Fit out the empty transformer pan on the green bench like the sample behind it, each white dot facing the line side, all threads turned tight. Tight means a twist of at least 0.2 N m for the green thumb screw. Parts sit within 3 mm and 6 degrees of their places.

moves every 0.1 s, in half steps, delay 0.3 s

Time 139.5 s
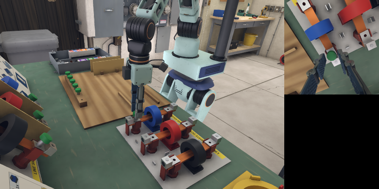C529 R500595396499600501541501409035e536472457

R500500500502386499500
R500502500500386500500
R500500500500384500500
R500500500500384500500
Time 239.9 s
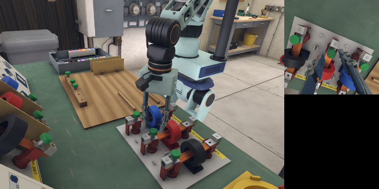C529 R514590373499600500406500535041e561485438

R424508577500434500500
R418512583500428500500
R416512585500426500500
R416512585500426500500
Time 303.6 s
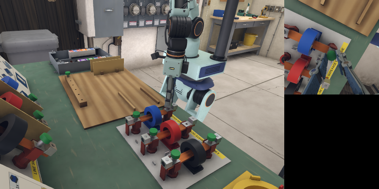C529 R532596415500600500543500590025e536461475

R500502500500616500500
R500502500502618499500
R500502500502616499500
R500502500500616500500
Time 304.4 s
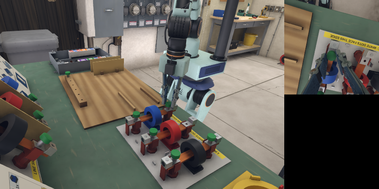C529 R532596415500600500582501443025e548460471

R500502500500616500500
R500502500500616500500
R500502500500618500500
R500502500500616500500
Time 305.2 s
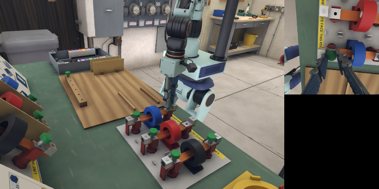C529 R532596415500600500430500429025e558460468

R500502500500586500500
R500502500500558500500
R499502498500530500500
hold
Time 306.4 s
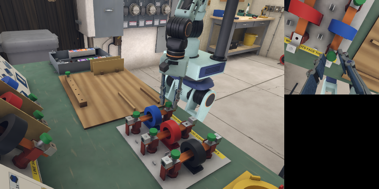C529 R532596415499600500406500533036e566461465

R500498500500404500500
R500500500500390500500
R500500500500384500500
R500500500500384500500
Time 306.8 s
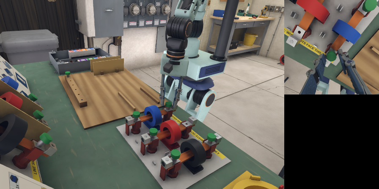C529 R532596415500600500400500508036e564461465

R500500500500384500500
R500500500500384500500
R500500500500384500500
R500500500500384500500
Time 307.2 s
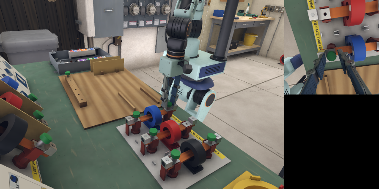C529 R532596415500600500428500431036e559460468

R500500500500384500500
R500500500500384500500
R500500500500384500500
R500500500502384499500
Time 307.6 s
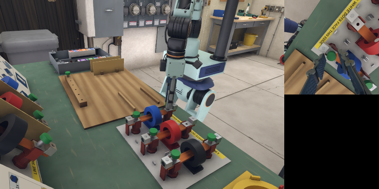C529 R532596415499600500506500400036e553460470

R500500500502384499500
R500500500500384500500
R500500500500384500500
R500500500500384500500
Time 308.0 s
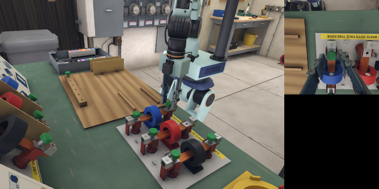C529 R532596415500600500580500440036e548460471

R500500500500382500500
R500500500500384500500
R500500500500384500500
R500500500500384500500
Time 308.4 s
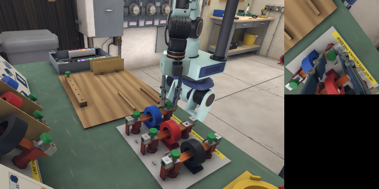C529 R532596415500600501597500523036e542460473

R500500500500384500500
R500500500500386500500
R500500500500384500500
R500500500502384499500
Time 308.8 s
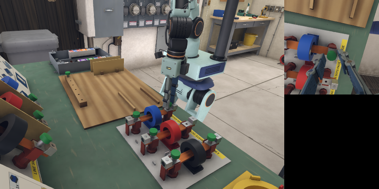C529 R532596415499600500545500589036e536461475

R500500500502384499500
R500502500499384498500
R498502501499384498500
R498500501500390500500
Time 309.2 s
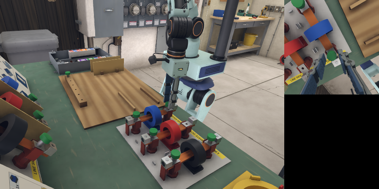C529 R532596415499600501462499592036e528464477

R500500500500412500500
R502500499500442500464
R500500500500470500500
R500500500
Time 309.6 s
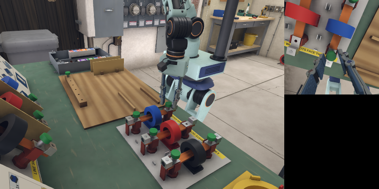C529 R532596415500600501405500532036e519468480

hold
R500500500500508500500
R500500500500538500500
R500500500500570500500
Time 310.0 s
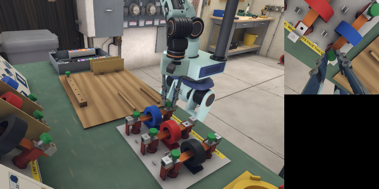C529 R532596415500600501400500504025e516469480

R500502500500596500500
R500502500500610500500
R500502500500614500500
R500502500500616500500
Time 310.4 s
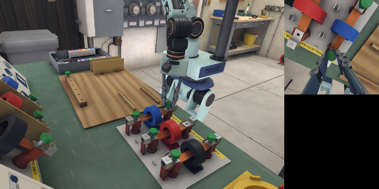C529 R532596415500600501405500531025e519468480

R500502500500616500500
R500502500500616500500
R500502500500616500500
R500502500501616502500
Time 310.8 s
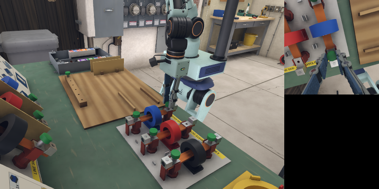C529 R532596415500600501459500591025e527464477

R502502499501618502500
R502500499500618500500
R500500500500616500500
R500500500500616500500
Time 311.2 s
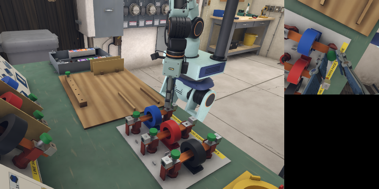C529 R532596415500600500543500590025e535462475

R500500500500616500500
R500500500500616500500
R500500500500616500500
R500500500500616500500
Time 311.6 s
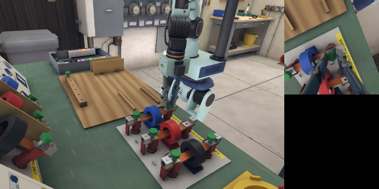C529 R532596415500600500597500524025e542460473

R499500498500618500500
R499500498500616500500
R500500500500616500500
R500500500500616500500
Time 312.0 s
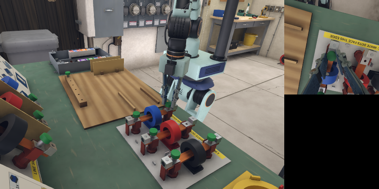C529 R532596415500600500581500442025e548460471

R500500500500616500500
R500500500500616500500
R500500500500618500500
R500500500500618500500
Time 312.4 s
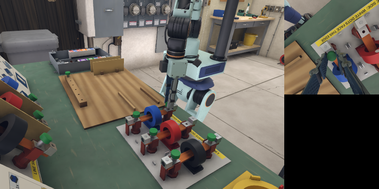C529 R532596415500600500508500400025e553460470

R500500500501616502500
R500500500501616502500
R500500500500618500500
R498502501500614500500
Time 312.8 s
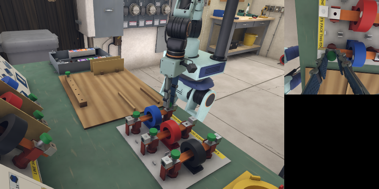C529 R532596415500600500429500429025e558460468

R499502503500590500500
R501502502500560500500
R500502500500532500500
hold
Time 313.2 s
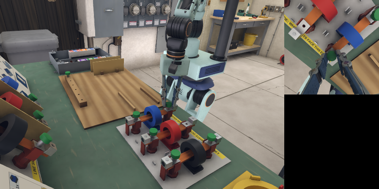C529 R532596415500600500400500506026e564461465

hold
R500502500500502500516
hold
hold
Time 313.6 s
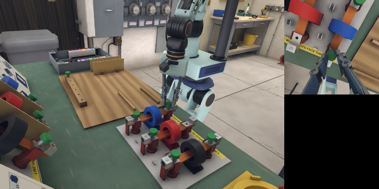C529 R532596415499600500406499533025e566461465

hold
R500496500
R500478500
R498458501500498500500
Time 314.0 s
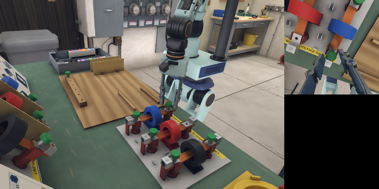C529 R532596415499600500406500534041e566461465

R487442509500492500500
R470438519500482500500
R441462538500464500500
R416492554500450500500
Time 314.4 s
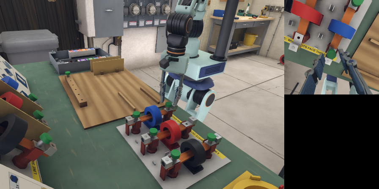C529 R532591415499600500406500534041e566459468

R399508565500440500500
R396512567501436502500
R393512571501434502500
R392512569501434502500
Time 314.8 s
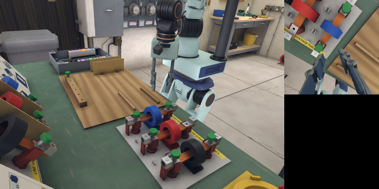C529 R520583423500600499400500509041e561456476

R392512569500434500500
R392512569500434500500
R391512570499434503500
R393512571499434503500
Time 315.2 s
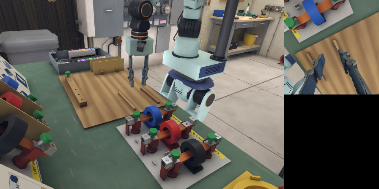C529 R497586438500600500407500462041e550457477

R393510571501434502500
R391512570501432502500
R391512570499432503500
R393512571499434503500
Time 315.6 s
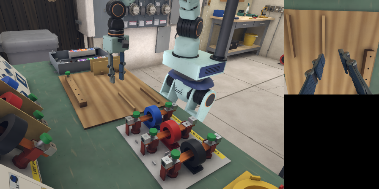C529 R474588453501600499436500423041e535460478

R393510571501436502500
R392510569501434502500
R392512569499434503500
R392512569498434501500
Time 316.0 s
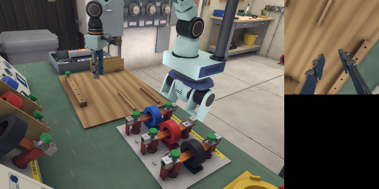C529 R450591468501600500480500402041e518467482

R393512571501434502500
R399512565499438503500
R414508555499448503500
R434506545499460503500
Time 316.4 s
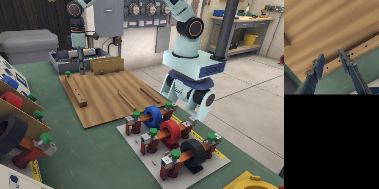C529 R427593483501600500529500404041e501478491

R456504528499474503500
R475502516501484502500
R484500508501490502500
R491500504
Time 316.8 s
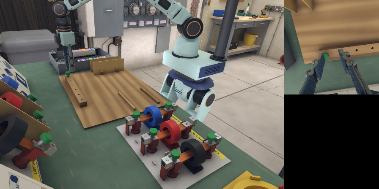C529 R408595495501600500563499423041e489492500

hold
R500500500501500502500
hold
hold
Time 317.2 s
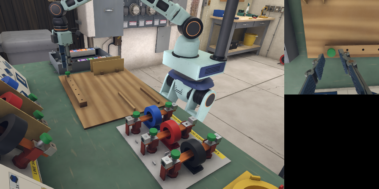C529 R404596498501600501570500428041e486496502

R500516500
R500530500
R500532500
R500526500
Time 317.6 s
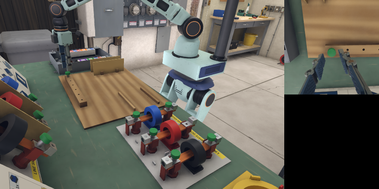C529 R404596497500600501570501428041e487495501

R500518500
R500512500
hold
hold
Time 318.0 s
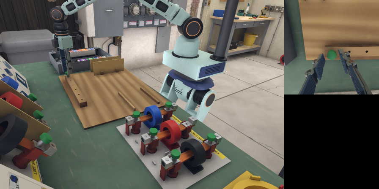C529 R404602498500600501570501428041e485498501

R500498500500500500460
R500500500500500500460
R500500500500500500460
hold
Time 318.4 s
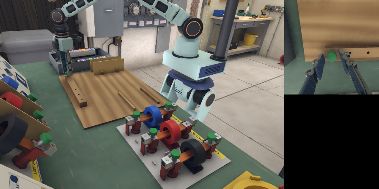C529 R404603498500600501570501428041e485498501

hold
hold
hold
hold
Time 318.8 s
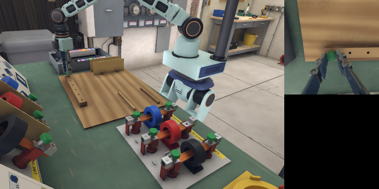C529 R404603498500600501570501428025e485498501

R500484500
R500466500
R503450498500496500500
R511446491500490500500
R532458475500472500500
R556476457500454500500
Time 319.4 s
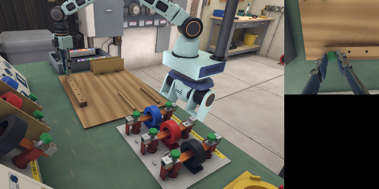C529 R404600498500600501570501428025e486497501

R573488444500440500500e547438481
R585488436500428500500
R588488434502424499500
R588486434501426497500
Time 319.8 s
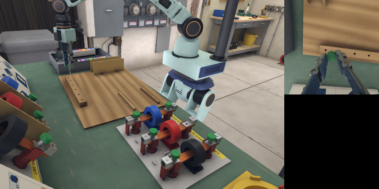C529 R411591493500600501582501443025e492487501

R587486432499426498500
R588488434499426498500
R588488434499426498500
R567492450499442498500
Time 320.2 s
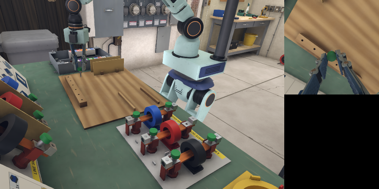C529 R429589479499600501600501495025e504474498

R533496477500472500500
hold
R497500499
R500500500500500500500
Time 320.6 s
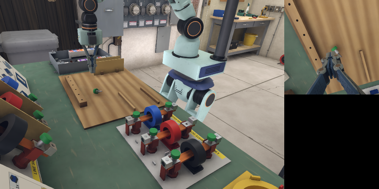C529 R447586465499600500589501545000e513466498

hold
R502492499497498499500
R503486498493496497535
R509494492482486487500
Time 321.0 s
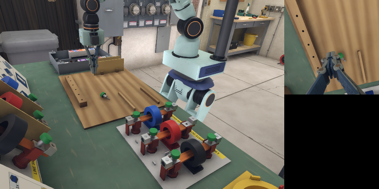C529 R448586465499600500588501548000e514466498

R516512488470476479500
R518524484462468470500
R523528480458464465500
R525536479458464460500
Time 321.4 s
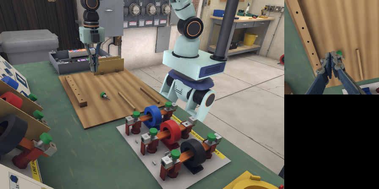C529 R449584464502600494585501552007e513466501

R522546483462466460500
R516552488473474470500
R511556491484484482500
R507544496493492493500
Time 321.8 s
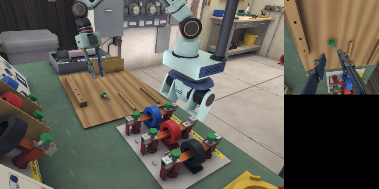C529 R454591460532590471569499572035e498479512

R503530501
R500518500
R502512499
hold
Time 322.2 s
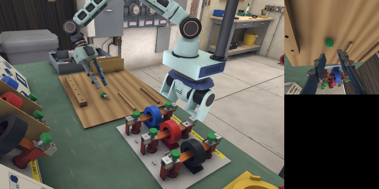C529 R457602458550579465558499581035e486495515

hold
hold
R502510499500502500500
R503522498
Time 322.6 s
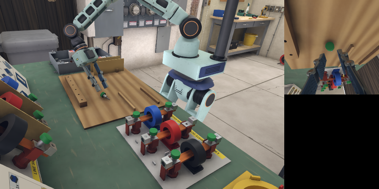C529 R457604458550579465558499581035e485497515

R502528499
R500528500
R500526500
R500520500
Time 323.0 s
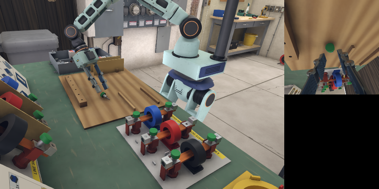C529 R457607458550579465559499581035e485498515

R500512500
R500508500
hold
hold
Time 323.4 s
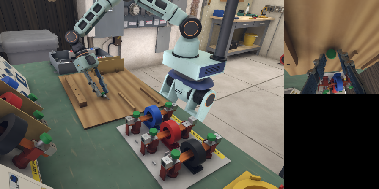C529 R457612458550579465559499581035e483501515

R500500500500500500465
hold
hold
hold
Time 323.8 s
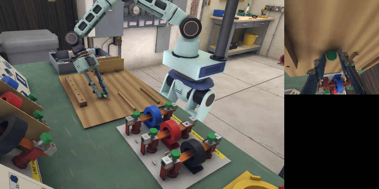C529 R457613458550579465559499581035e483502515

hold
hold
hold
hold
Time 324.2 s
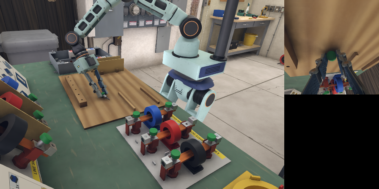C529 R457613458550579465559499581025e483502515

R500480500
R498454501
R489428509504504507500
R474416519512506516500
R448434538526512529500
R425464553538516540500
